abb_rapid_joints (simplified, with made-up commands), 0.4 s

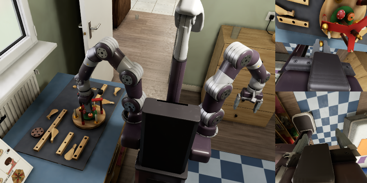R joints 52 0 6 128 1 46 -53, 225 -378 305, 0 0 -100, 0 -100 0, 94. L joints 80 6 30 114 0 34 7, 110 485 186, -2 -10 -99, 100 -6 -1, 14. Torso joints 666. Base. Camera -796 49 1166, 75 13 -65, 21 -98 5
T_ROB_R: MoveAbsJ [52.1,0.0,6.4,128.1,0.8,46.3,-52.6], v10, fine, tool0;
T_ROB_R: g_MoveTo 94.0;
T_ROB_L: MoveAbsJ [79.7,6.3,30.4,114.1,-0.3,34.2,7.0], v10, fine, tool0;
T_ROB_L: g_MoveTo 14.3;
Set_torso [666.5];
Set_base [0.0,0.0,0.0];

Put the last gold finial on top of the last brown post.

T_ROB_R: MoveAbsJ [52.2,0.0,6.3,128.1,0.8,46.3,-52.7], v10, fine, tool0;
T_ROB_L: MoveAbsJ [62.3,5.5,27.8,112.8,3.4,38.9,21.3], v300, fine, tool0;
T_ROB_L: g_MoveTo 0.0;
Set_base [-0.3,0.0,0.0];
